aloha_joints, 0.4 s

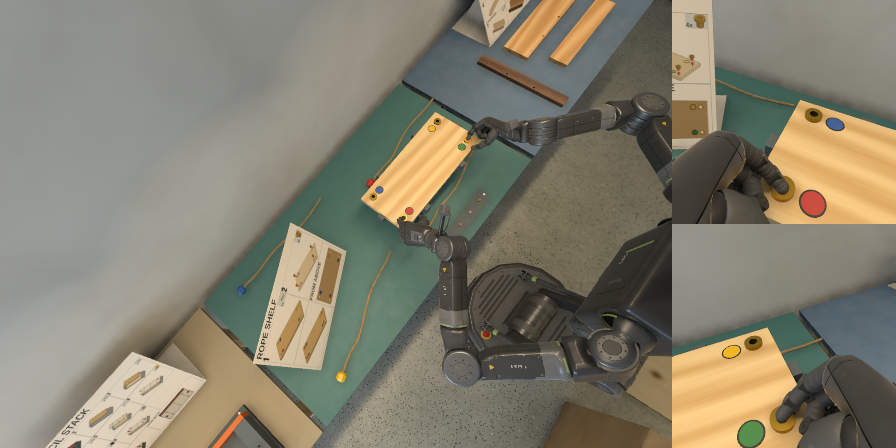R joints 77 46 -75 103 42 -65 114, 598 -157 1045, 35 55 -76, 80 -60 -7, 14, tips 15 26 124, 17 68 125, 6 43 74, -10 40 66, -21 39 59. L joints 63 46 -56 104 40 -73 105, 590 183 1046, 36 -54 -76, -78 -62 8, 26, tips 15 -18 124, 14 -73 125, 6 -44 74, -10 -40 65, -22 -39 59. Torso joints 328. Base. Camera 414 537 2162, 30 -16 -94, -75 -65 -13
[1.108, 0.795, -0.972, 1.823, 0.690, -1.266, 1.833, 0.27, 0.015, -0.018, 0.124, 0.014, -0.073, 0.125, 0.006, -0.044, 0.074, -0.010, -0.040, 0.065, -0.022, -0.039, 0.059, 1.346, 0.800, -1.305, 1.793, 0.736, -1.142, 1.989, 0.15, 0.015, 0.026, 0.124, 0.017, 0.068, 0.125, 0.006, 0.043, 0.074, -0.010, 0.040, 0.066, -0.021, 0.039, 0.059, 0.328, 0.000, 0.000, 0.000]

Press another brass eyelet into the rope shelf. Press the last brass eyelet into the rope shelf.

[0.988, 1.066, -0.895, 1.980, 0.799, -1.126, 1.755, 0.34, 0.015, -0.016, 0.124, 0.015, -0.079, 0.125, 0.006, -0.044, 0.074, -0.010, -0.040, 0.065, -0.021, -0.039, 0.059, 1.392, 0.775, -1.297, 1.966, 0.714, -1.344, 2.132, 0.01, 0.015, 0.027, 0.124, 0.015, 0.067, 0.125, 0.006, 0.043, 0.074, -0.010, 0.040, 0.066, -0.021, 0.039, 0.059, 0.329, 0.000, 0.000, 0.000]
